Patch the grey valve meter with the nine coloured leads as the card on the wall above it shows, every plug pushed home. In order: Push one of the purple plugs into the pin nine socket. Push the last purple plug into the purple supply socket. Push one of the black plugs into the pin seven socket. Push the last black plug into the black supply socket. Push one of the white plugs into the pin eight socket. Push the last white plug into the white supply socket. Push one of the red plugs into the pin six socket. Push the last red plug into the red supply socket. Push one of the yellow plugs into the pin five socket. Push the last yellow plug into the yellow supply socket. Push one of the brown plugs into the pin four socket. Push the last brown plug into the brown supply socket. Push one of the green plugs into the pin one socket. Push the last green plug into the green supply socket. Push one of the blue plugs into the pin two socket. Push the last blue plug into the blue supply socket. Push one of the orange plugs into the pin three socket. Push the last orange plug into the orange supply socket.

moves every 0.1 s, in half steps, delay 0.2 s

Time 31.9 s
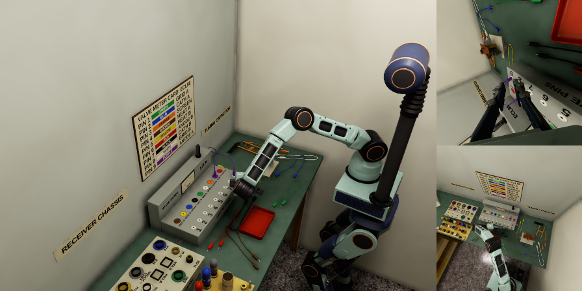C535 R525769577501552586487585449023e579679560

R515510491499526527500
R513512492499526529500
R513512492499526529500
R513510492499528529500
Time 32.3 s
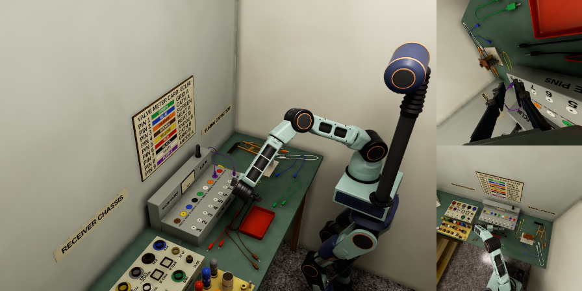C535 R528771575507553584460579454023e579680559

R511512494499528527500
R511514494499528527500
R511514494499526527500
R511514492501526526500
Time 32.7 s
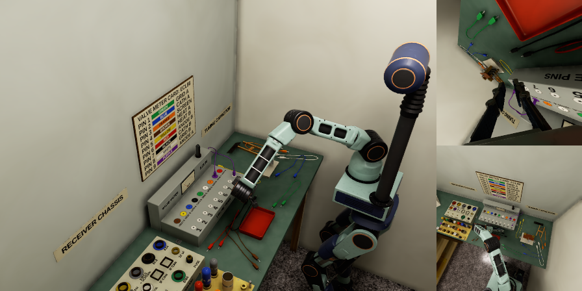C535 R531773573512556582435567464023e578681558

R511516494501528526500
R509518494499530527500
R508516497498528525500
R506516497500528524500
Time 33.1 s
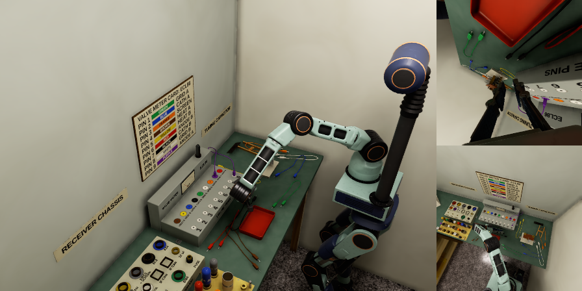C535 R533777572518559579415550482023e578683557

R506518497500530524500
R505518495500530524500
R506518497500530524500
R506518497500530522500
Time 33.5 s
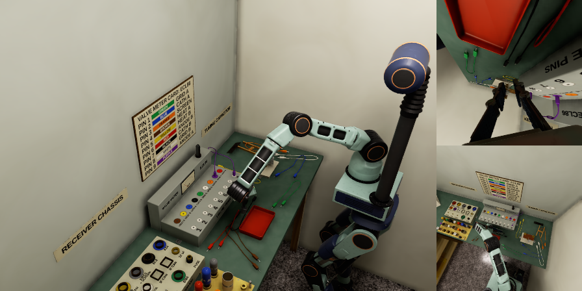C535 R535780571523562575406535499023e577684557

R504518499500530522500
R504520499502530522500
R504520499502532522500
R502518498502532522500
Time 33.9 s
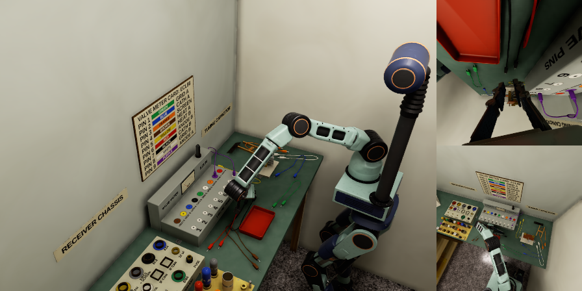C535 R536785570528567569404516524023e576686558

R504520497501528518500
R506526497502518512500
R504522499501510506500
R502512500
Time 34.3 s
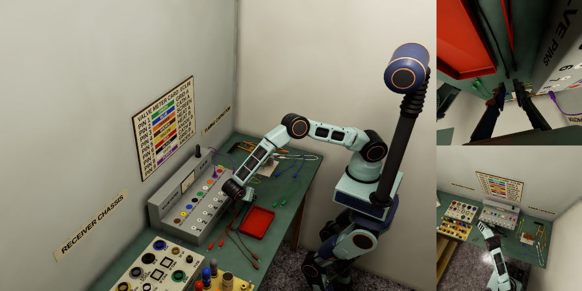C535 R536789570532570563410502544023e576688559

hold
hold
hold
hold
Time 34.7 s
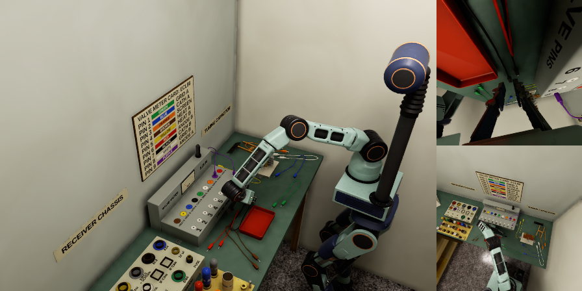C535 R537792570533571563411500546023e575689559

R510506521
R519516539
R522528547
R519534539
R512534524
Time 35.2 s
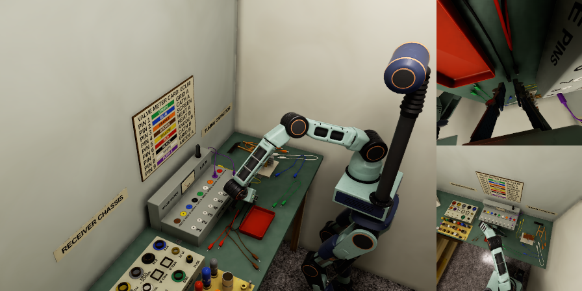C535 R540794575533571563411500546023e576687561

R504526510
R500514502
R500506500
hold
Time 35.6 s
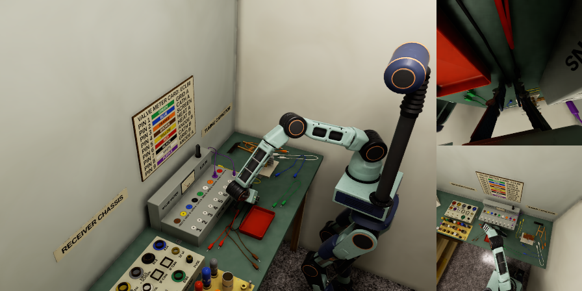C535 R542800580533570563411500546023e575689564

hold
R500506500498500500490
R500506500498500500490
R500506500500500500480
hold
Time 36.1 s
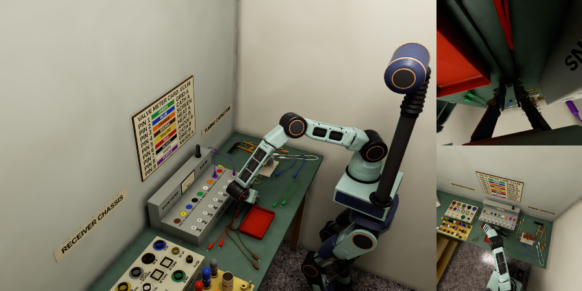C535 R541800580533571563411500546016e575689564

hold
hold
hold
hold
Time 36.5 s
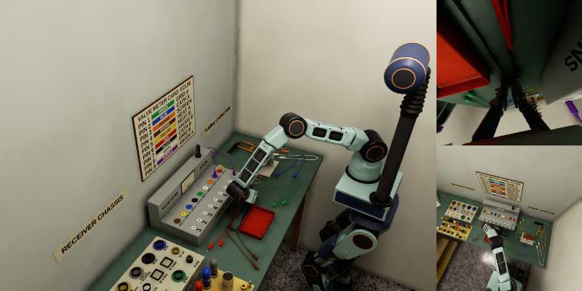C535 R541800580533570563411499546011e575689564

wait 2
R502480498496500503500
R502450498495500505500
R495418497492502512500
R492400491487504517500
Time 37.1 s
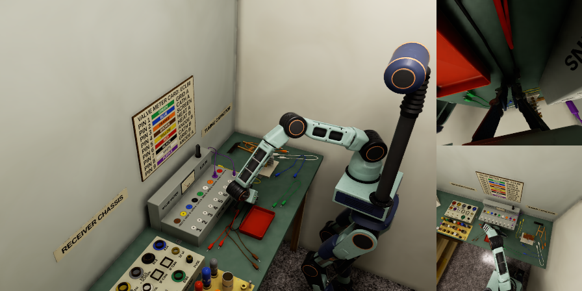C535 R542799580532571563411499546010e575687564

R489392486483506519500e553404535
R487392486485506519500
R483390483483508519500
R482394481483508519500
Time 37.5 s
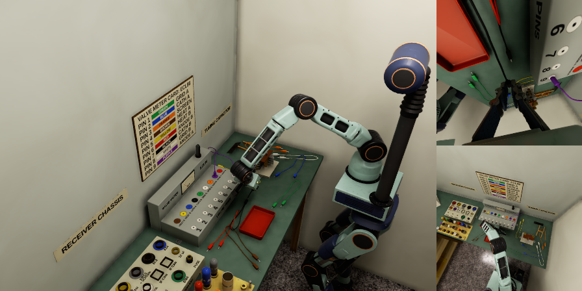C535 R540779578524580555413493548010e585668570

R482394481485508519500
R482392479485508519500
R482394479483508519500
R480392479483508519500
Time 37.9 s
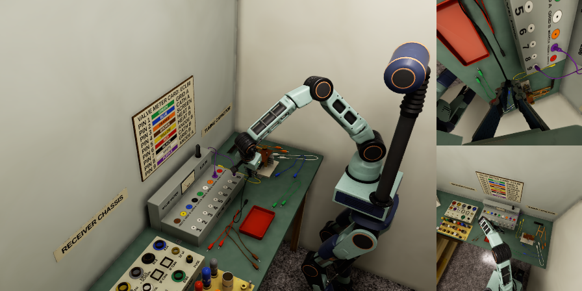C535 R537755574514589544417486554010e598652574

R480394481483510517500
R480394479483510517500
R482396479485510517500
R482394479485510517500
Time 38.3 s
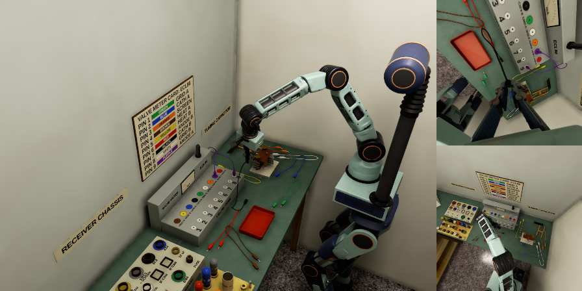C535 R532731569503595531423482562010e611642575

R480392477485510517500
R480394481484510515500
R485394484484510515500
R492390487485512517500
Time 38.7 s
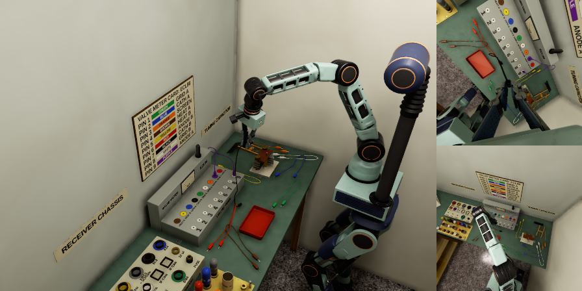C535 R528708565492598520431480569010e618638575

R510394498486512515500
R526402508486510515500
R534438518490508510500e553478513
R534470522493506507500e550484522
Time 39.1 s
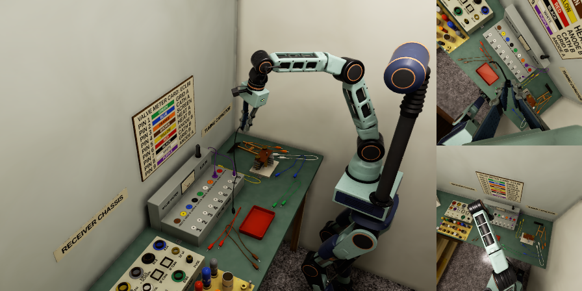C535 R528682562481598509440481578010e627634575

R530490523495504505500e545488525
R534490522495504505500e545490527
R536488522495504505500e545490527
R532494523494504503500e543492525
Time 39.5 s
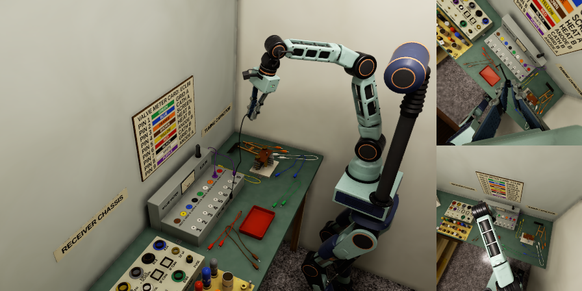C535 R534676566475597505444481581010e635631578

R528502521494504503500e541496523
R528506521496504503500e541498523
R530506521496504503500e543498523
R532506521496504503500e542500529
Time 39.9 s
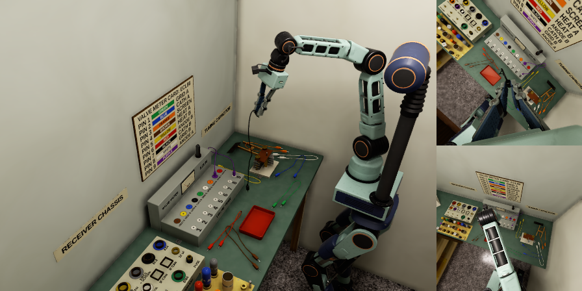C535 R541674571472596502447483583010e645629583

R532508521494504503500e540506544
R546518533493504505500e553520582
R565530546492506510500
R574544550490508512500
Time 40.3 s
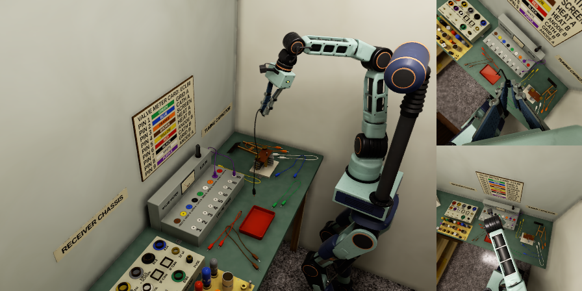C535 R549677576469595500451484586010e657631595

R573562544488510512500
R555580533490510510500e588540552
R539594524491510508500e579524513
R519604513492510510500e557510490
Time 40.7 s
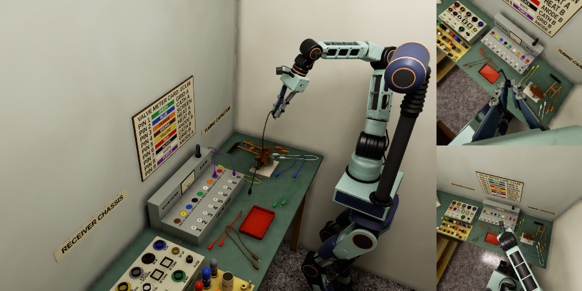C535 R563686585460592496457485589010e673638611

R497606505490508510500e531498480
R474606501490508510500e499486474
R455598500492508510500e465476472
R438592497492508512500
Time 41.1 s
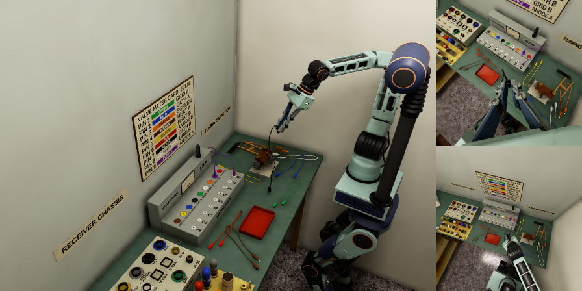C535 R566711588452588492465490593010e685640609

R428586496492508512500
R426572497493508509500
R428556496495508509500
R433546498495506509500
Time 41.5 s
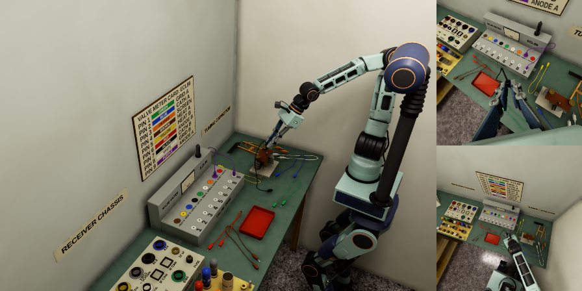C535 R555728588446584490471493595010e673636606

R435542499497506509500
R435542499497506509500
R432542496497504509500
R430546496495504509500
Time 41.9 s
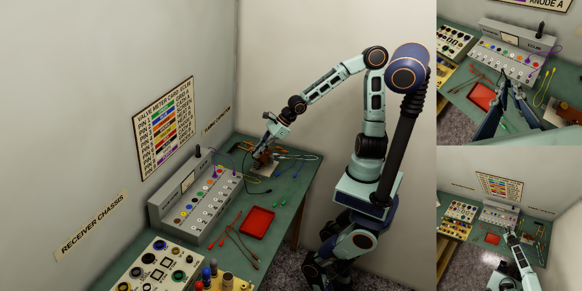C535 R539741587440580489476496597010e650634603

R428550496495506509500
R426558497495506509500
R424568497495506509500
R431578498495504509500
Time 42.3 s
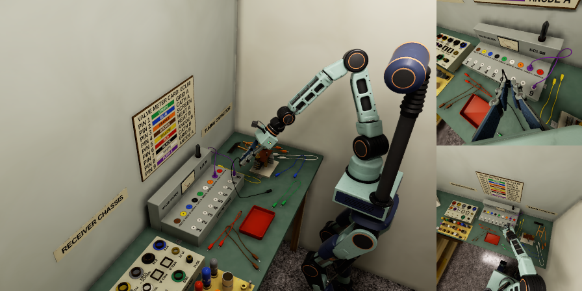C535 R525752586435575488479498598010e630639603

R449580499497504507500e415554511
R470570501497504507500e435548513
R486548502
R494530499
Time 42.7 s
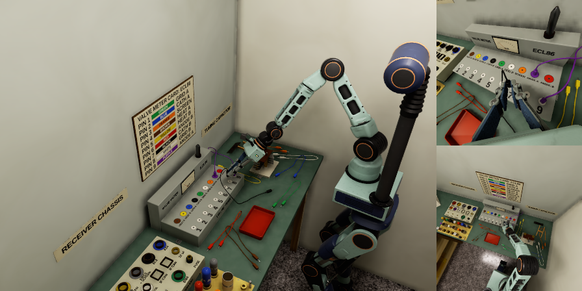C535 R513769586431571487482501598010e612650606

R498514498
hold
hold
R498500500
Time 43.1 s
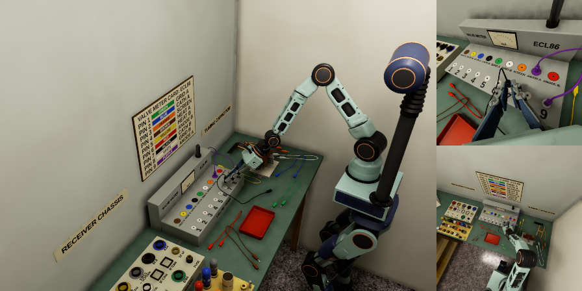C535 R512775586430570487483501599010e609653606

hold
R500500500
hold
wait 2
R502508500
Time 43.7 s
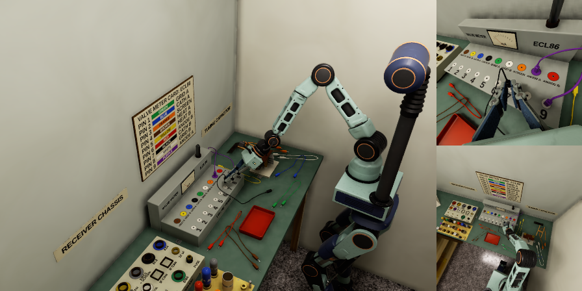C535 R512775586430570487483501599010e609653606

R502514500
R502516500
R502514500
R500512500
R500512500
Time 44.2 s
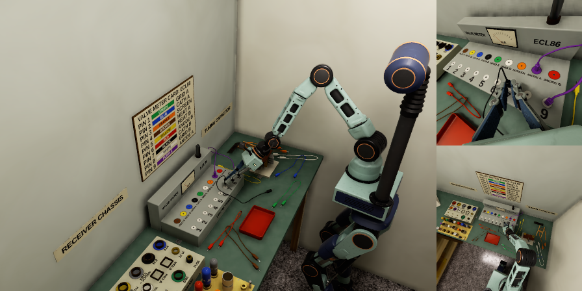C535 R512778586430570487483501598010e607655606

R500510500
R502510500
hold
hold
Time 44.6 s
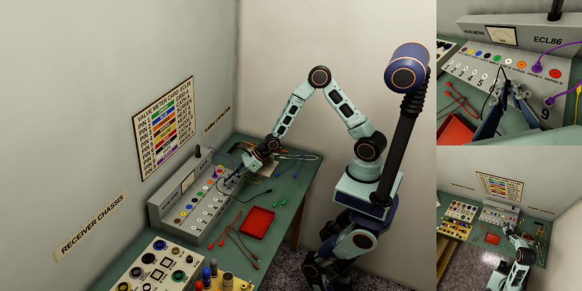C535 R512779586430570487483501599010e606656607

hold
R500514500
R500522500
R500528500
R500532500
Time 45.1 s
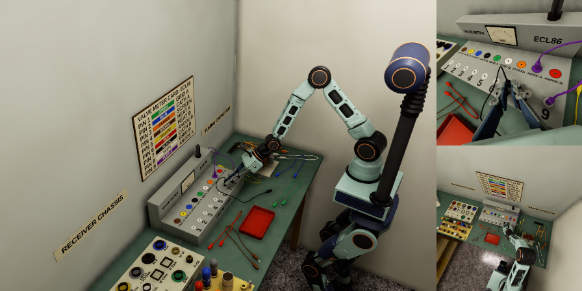C535 R512780586430570487483501599010e606656607

R500534500
hold
R498526500501500492500
R498526498500500490500
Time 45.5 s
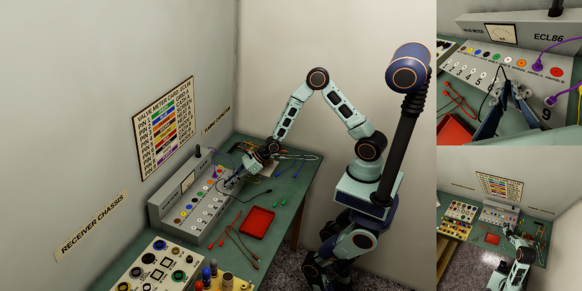C535 R512782586428569487483501598010e604658608

R498526498500500488500
R498524498
R500516500501500494500
R500506500500500498500
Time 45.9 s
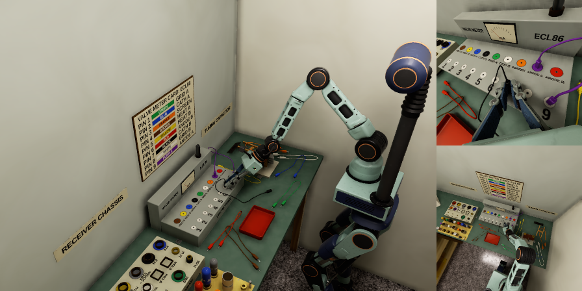C535 R512782586430571487483501598010e604658607

R500500500
R500496500498500500500
hold
hold
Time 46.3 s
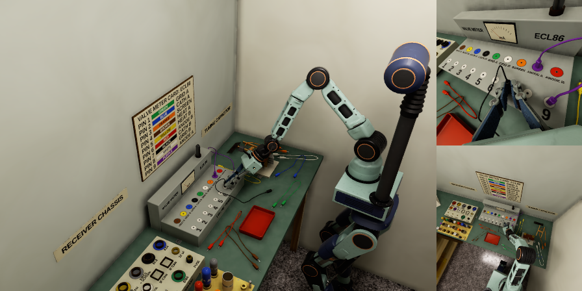C535 R512782586431571487482501598010e605657607

hold
R502494500500500502512
hold
R502498500500500500500
